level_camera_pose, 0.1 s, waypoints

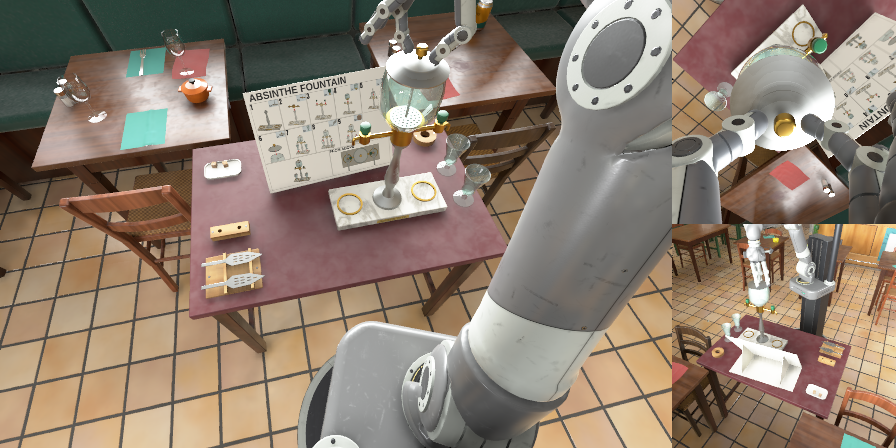R 159 338 578, -5 100 2, -86 -6 51, 31, tips 0 -28 176, 30 103 173, 0 27 178, -30 102 172. Base. Camera 1585, 0 86 51, 100 0 0
R540584394495600502414494551031t500500500i500500500m500500500r500500500 B500500500

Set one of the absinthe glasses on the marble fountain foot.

R540584394495600502414494551036t500497500i500519487m500502500r500520487
